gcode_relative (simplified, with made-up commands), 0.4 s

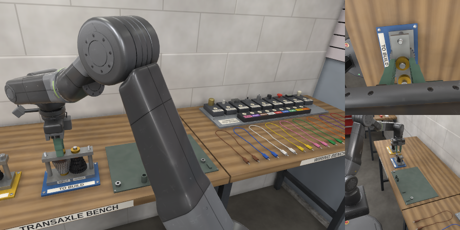R 551 294 111, 0 0 -100, 100 -3 0, 26. Base. Camera -138 215 564, 82 -36 -45, -38 -92 6

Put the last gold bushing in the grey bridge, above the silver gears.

G91 G1 X0.2 Y0.6 Z-0.4 A0.0 B0.0 C0.0 S38.1
